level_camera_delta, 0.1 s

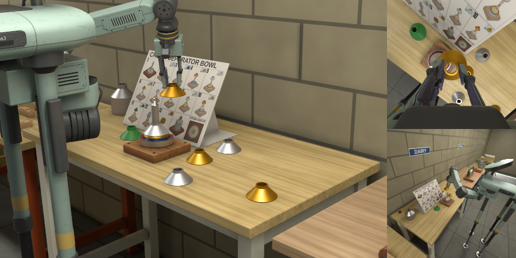R -78 404 1771, 3 97 25, 99 0 -12, 31. Base. Camera 645, -1 31 95, 100 3 0

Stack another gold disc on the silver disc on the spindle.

R456499500499500501489
